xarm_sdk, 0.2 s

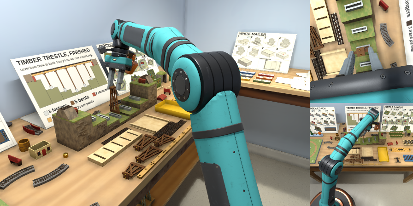R 777 346 149, -28 20 -94, 59 81 0, 33. Base. Camera -134 241 445, 92 -6 -38, -7 -100 -1
arm.set_servo_cartesian([776.6, 345.6, 149.4, -179.8, -20.1, 143.6])
arm.set_gripper_position(258)
base.move(0.0, 0.0, 0.0)

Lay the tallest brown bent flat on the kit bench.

arm.set_servo_cartesian([776.6, 345.6, 152.1, -179.9, -20.1, 143.7])
arm.set_gripper_position(227)
base.move(0.1, -0.1, 0.0)
